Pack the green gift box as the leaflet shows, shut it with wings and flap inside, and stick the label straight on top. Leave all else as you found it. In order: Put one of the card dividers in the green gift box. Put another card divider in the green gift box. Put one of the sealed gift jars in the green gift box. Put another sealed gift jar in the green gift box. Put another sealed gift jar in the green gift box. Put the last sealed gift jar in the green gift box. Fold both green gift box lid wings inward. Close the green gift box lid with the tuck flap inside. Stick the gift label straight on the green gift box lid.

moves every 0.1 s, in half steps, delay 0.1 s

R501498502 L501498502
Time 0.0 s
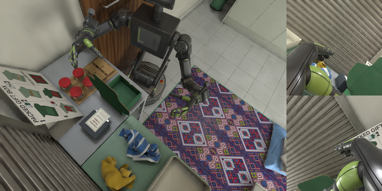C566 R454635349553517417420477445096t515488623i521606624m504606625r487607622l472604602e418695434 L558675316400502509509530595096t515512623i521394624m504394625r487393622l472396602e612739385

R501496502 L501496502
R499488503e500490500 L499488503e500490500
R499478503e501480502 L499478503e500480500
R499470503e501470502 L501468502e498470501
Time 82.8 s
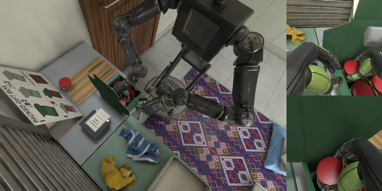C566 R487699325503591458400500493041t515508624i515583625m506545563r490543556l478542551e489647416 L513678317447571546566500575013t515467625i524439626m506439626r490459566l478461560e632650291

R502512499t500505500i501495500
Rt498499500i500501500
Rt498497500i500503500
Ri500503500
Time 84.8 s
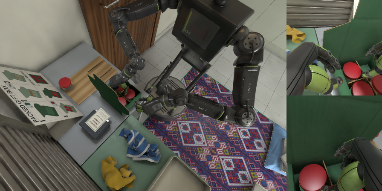C566 R482690335499595469402492481045t515506624i516588625m506543574r490540565l479539559e484639423 L513678317447571546566500575013t515467625i524439626m506439626r490459566l478461560e632650291

R468502558524476518500e483468572
R465500555524476518500e486466569
R465500551524478518500e490472568
R463502549524478518500e494476567
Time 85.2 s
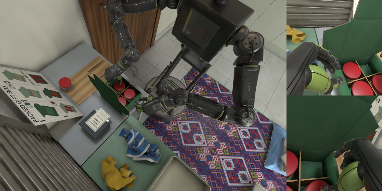C566 R474690348490598486409485461045t515506624i516588625m506543574r490540565l479539559e480633434 L513677317447571546566500575013t515467625i524439626m506439626r490459566l478461560e632650291

R458502548524476518500e495472566
R455500543524476518500e498476561
R451500538524476518500t500495500i499506500e501480556
R442500528524478518500t500492500i499509500
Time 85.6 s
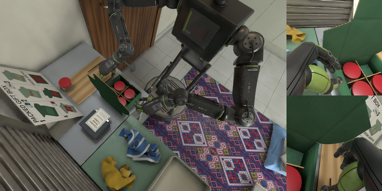C566 R463690360478597501421482442045t515506624i516588625m506543574r490540565l479539559e479628444 L513677317447571546566500575013t515467625i524439626m506439626r490459566l478461560e632650291

R432498517524478518500
R420500504524476518500
R412500492524476518500
R406498481522478516500
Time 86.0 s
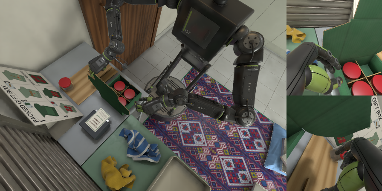C566 R447689364464592514435485426057t515498624i515596625m506543574r490540565l479539559e479624447 L513677317447571546566500575013t515467625i524439626m506439626r490459566l478461560e632650291

R402496474520480517500e497488470
R401494470520478517500
R403496469520478517500
R405498471519480515500
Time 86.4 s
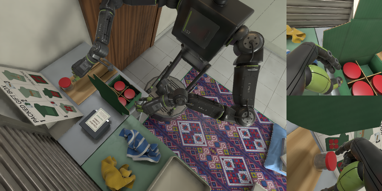C566 R424689360450584522450492414057t515498624i515596625m506543574r490540565l479539559e478621438 L513678317447571546566500575013t515467625i524439626m506439626r490459566l478461560e632650291

R414500472517482516500
R441506478512486511500
R469516489506492506500
R492514496501496504500
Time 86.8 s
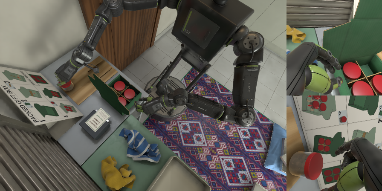C566 R405689354439576525462500407057t515498624i515596625m506543574r490540565l479539559e480623424 L513678317447571546566500575013t515467625i524439626m506439626r490459566l478461560e632650291

hold
R506502500
hold
hold
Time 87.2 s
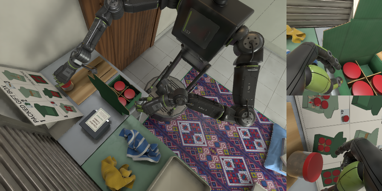C566 R403691354438574524464500407057t515498624i515596625m506543574r490540565l479539559e480624422 L513677318447571546566500575013t515467625i524439626m506439626r490459566l478461560e632650291

hold
hold
R509500503
hold
hold
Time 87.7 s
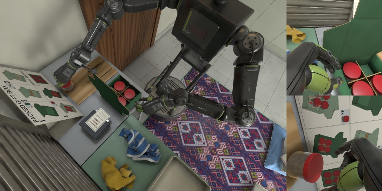C566 R403691354438574524464500407057t515498624i515596625m506543574r490540565l479539559e480624422 L513678317447571546566500575013t515467625i524439626m506439626r490459566l478461560e632650291

hold
R507516502t500503500i500497500
R507530502t500509501i500492501m500500499r500500499l500500499
R507538502t500503500i500497500m500501500r500500501l500500501
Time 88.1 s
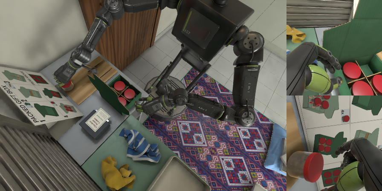C566 R403692354438575524464500407056t515498624i515596625m506543574r490540565l479539559e481625422 L513677317447571546566500575013t515467625i524439626m506439626r490459566l478461560e632650291

R506536500t501509501i501491501m500500498r500500499l500500499
R507532502t500501500i500498500m500500501r500500501l500500501
R509526501t500509500i500491500m500500498r500501498l500500498
R509516503t500496499i500504499m500500501r500500501l500500501e503510495
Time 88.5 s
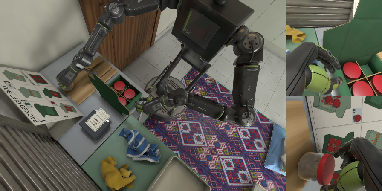C566 R403700354438575524464500407044t515506625i515587626m506544573r490540565l478539559e482630419 L513678317447571546566500575013t515467625i524439626m506439626r490459566l478461560e632650291

Rt500495499m500500501
Rt500493499i500506499
Rt500505500i500494500l501500500
Rt500503500i500497500
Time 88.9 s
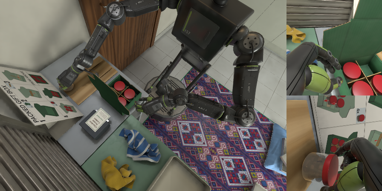C566 R403702354438574524464500407050t515502624i515591625m506543574r490540566l478539560e482630418 L513677317447571546566500575013t515467625i524439626m506439626r490459566l478461560e632650291

Rt501510501i501491501m500500499r500500499l501500499
Rt500505500i500495500m499500500r500501500l501500500
Rt500499500i500499500
Rt500505500i500494500m500500499
Rt501513500i501487500m501500497r500500497l500500498
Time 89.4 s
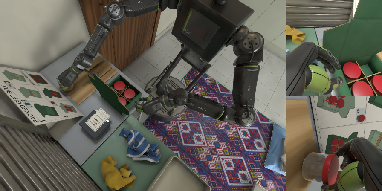C566 R403702354438575524464500407043t515507624i515586625m505543574r490541566l479539560e482630418 L513677317447571546566500575013t515467625i524439626m506439626r490459566l478461560e632650291

Rt501519499i501482499
Rm500500497l500500497
Rm500500497r500500497l501500497
Ri502483498m500500497
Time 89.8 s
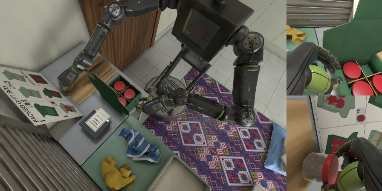C566 R403702354438575524464500407040t515509625i515584626m506544570r490540563l479539557e482630418 L513677317447571546566500575013t515467625i524439626m506439626r490459566l478461560e632650291

Rm500500497r500500497l501501498
Rm500500497r500500497l500500498
hold
Rm500500497r500501497l500500498
R507502502
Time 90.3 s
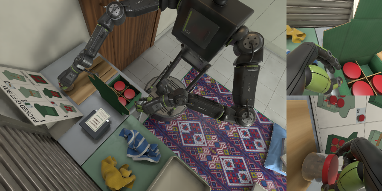C566 R403702354438574524464500407041t515508625i515584625m506544566r490540559l479539554e482630418 L513678317447571546566500575013t515467625i524439626m506439626r490459566l478461560e632650291

R505500503
Rt501518498m500501498r500501498l500501499
hold
hold
Rr499502499l500501499
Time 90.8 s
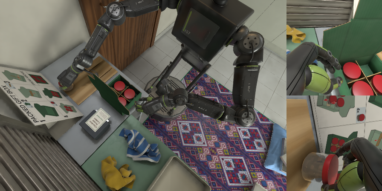C566 R402702354438575524464500407041t515508624i516584625m506545563r490542556l478541552e482630418 L513678317447571546566500575013t515467625i524439626m506439626r490459566l478461560e632650291

R509488501
R509464501
R507436502
R509416503
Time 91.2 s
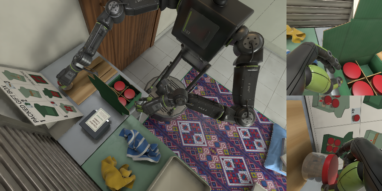C566 R402697354438574524464500407041t515509624i516584625m506545563r490543556l478542551e482628420 L513678317447571546566500575013t515467625i524439626m506439626r490459566l478461560e632650291

R526424511502498499500
R553452523502496499500
R576476535500494500500e489480585
R590490541500494500500e494488590
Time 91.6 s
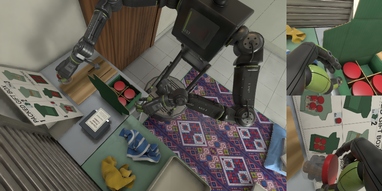C566 R409683357437574523466500406041t515509624i516584625m506545563r490543556l478542551e478619430 L513678317447571546566500575013t515467625i524439626m506439626r490459566l478461560e632650291

R598496545502492499500e500494588 Le472502504
R600496540502492499500e505494584
R603498527499490498500
R607504507501486497500 L504506499502500499500
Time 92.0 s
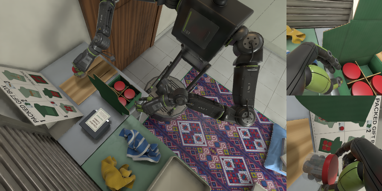C566 R430681366435574518472500404041t515509624i516584625m506545563r490543556l478542551e478615447 L513678317447571546566500575013t515467625i524439626m506439626r490459566l478461560e632650290

R603500483502484499500
R596504458502482499500
R588506439502480499500e497504478
R581506429502478499500e498506465
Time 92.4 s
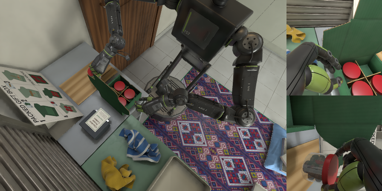C566 R451680361434574510485500401041t515509624i516584625m506545563r490543556l478542551e478617449 L513677317447571547566500575013t515467625i524439626m506439626r490459566l478461560e632651290

R577506426500478500500e498506461
R576506428500480500500e500510460
R568502437500482500500e501504468
R554502450500486500500
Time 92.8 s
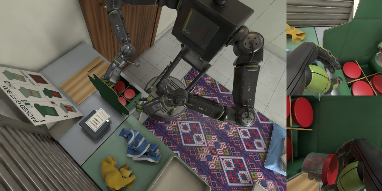C566 R467681345433574500501501400041t515509624i516584625m506545563r490543556l478542551e478618436 L513677317447571547566500575013t515467625i524439626m506439626r490459566l478461560e632650291

R535502470499490498500 L504502499
R517500486
Rt502518499i500483499
hold
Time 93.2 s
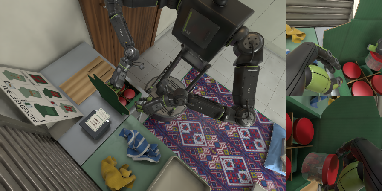C566 R473682339434575496507500400041t515509624i516584625m506545563r490543556l478542551e479618429 L513677317447571547566500575013t515467625i524439626m506439626r490459566l478461560e632650291

hold
R502522493
R501546489
R501562491501500502500
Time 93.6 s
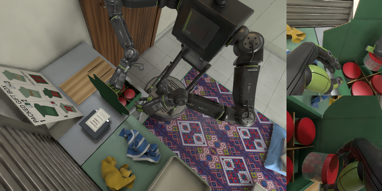C566 R473687338434575496507500400041t517509625i514585626m506545563r490543556l478542551e479622427 L513677317447571547566500575013t515467625i524439626m506439626r490459566l478461560e632650290

R501566497t499517498i502482498
R502558499
R504546501e502522514
R504532501
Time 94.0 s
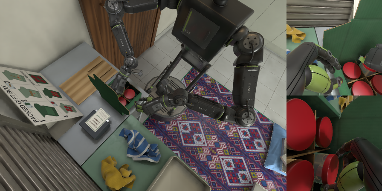C566 R473698338433574496507501400041t516508624i515584625m506545563r490543556l478542551e480628426 L513677317447571547566500575013t515467625i524439626m506439626r490459566l478461560e632650291

R502522499t500513499i501487499
R504512499t500505500i500496500
Rt500499500i500501500
R504500499t500497500i500503500
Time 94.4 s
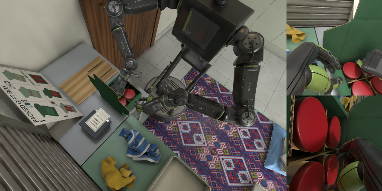C566 R473702338433574496507500400042t516508624i515585625m506545563r490543556l478542551e481631425 L513677317447571547566500575013t515467625i524439626m506439626r490459566l478461560e632650291

hold
hold
hold
Rt500501500
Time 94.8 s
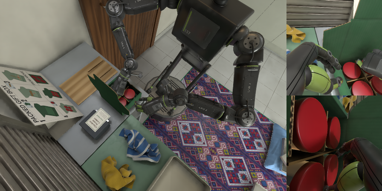C566 R473702338433574496507500400045t516506624i515587625m506545563r490543556l478542551e481631425 L513677317447571547566500575013t515467625i524439626m506439626r490459566l478461560e632650291

Ri500501500
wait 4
R501502497
Ri500502500
hold
R501500497
hold
R501496497 L503502497t500506500i500495500m500495500
R504478499 L505500490501492504500t500511500i500490500m500490500
R504454501t499506500i499495500m500499512r500497511l501497509 L509496481503484510500
